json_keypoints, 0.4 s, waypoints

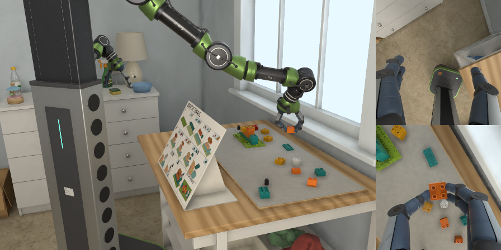R 386 -728 141, 33 -6 -94, 20 -97 13, 25, tips 0 -21 144, 12 21 146, -12 21 146. L 475 220 256, 19 10 -98, 19 -98 -6, 126, tips 0 75 145, 12 -74 147, -12 -74 147. Base. Camera -1102 -1009 634, 85 44 -30, 45 -89 -4
{"right": {"points": [345.8, -720.8, 254.3, 381.2, -706.1, 138.3, 390.2, -750.0, 144.3], "thumb": [0.0, -21.4, 143.9], "index": [11.5, 20.9, 146.0], "middle": [-11.5, 21.0, 146.0]}, "left": {"points": [452.8, 208.4, 373.0, 489.1, 148.4, 251.2, 461.4, 291.6, 260.1], "thumb": [0.0, 75.1, 145.4], "index": [11.5, -74.1, 146.5], "middle": [-11.5, -74.1, 146.5]}, "base": [0.0, 0.0, 0.000]}

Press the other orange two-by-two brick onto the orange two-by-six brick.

{"right": {"points": [399.3, -676.2, 248.0, 410.6, -646.1, 131.4, 438.5, -657.1, 135.2], "thumb": [0.0, 1.8, 133.9], "index": [11.5, -1.0, 137.1], "middle": [-11.5, -1.4, 137.4]}, "left": {"points": [452.6, 208.8, 373.1, 488.9, 148.6, 251.5, 461.2, 291.8, 260.1]}}
